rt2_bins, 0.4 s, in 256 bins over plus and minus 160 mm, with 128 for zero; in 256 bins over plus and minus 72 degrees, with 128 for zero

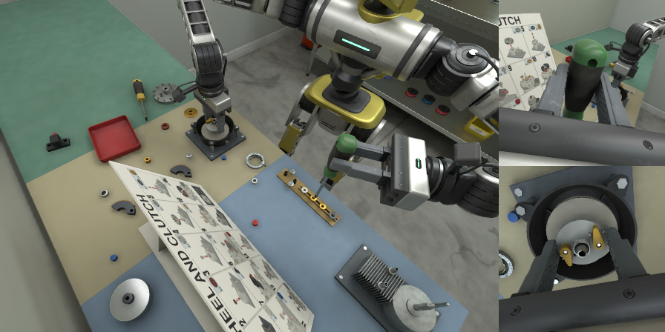R 399 -230 63, 0 0 -100, -18 -98 0, 53. L 455 131 281, 34 -94 -6, -94 -34 0, 31. Base. Camera 742 151 594, -46 -32 -83, -63 77 5

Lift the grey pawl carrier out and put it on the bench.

0 131 126 157 128 128 128 142 128 128 128 128 128 128 255 128 128 128
